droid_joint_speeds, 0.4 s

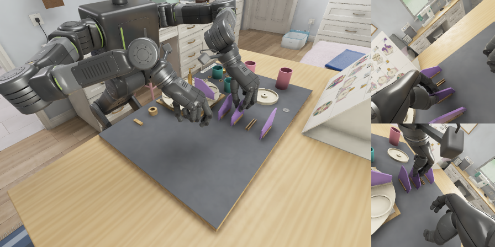R joints 89 51 -72 102 -107 69 -153, 552 -164 970, 0 -1 -100, 91 42 0, 50, tips 15 14 124, 24 79 125, 6 80 125, -10 40 66, -21 39 59. L joints 103 9 -94 73 63 -75 68, 620 2 951, 0 0 -100, -100 1 0, 1, tips 15 -38 125, 25 -54 126, 7 -55 126, -10 -40 66, -21 -39 60. Torso joints 233. Base. Camera 839 -500 1341, -51 55 -66, 76 65 -5

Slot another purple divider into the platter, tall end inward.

[0.00, 0.00, 0.00, 0.00, 0.00, 0.00, 0.00, 0.47, 0.000, 0.000, 0.000, 0.000, 0.000, 0.000, 0.000, 0.000, 0.000, 0.000, 0.000, 0.000, 0.000, 0.000, 0.000, 0.07, 0.01, 0.07, -0.01, 0.07, -0.05, -0.11, 1.00, 0.005, -0.035, -0.012, -0.005, 0.009, -0.006, -0.002, 0.016, -0.005, 0.000, -0.001, -0.009, 0.002, -0.001, -0.010, 0.000, 0.000, 0.000, 0.000]
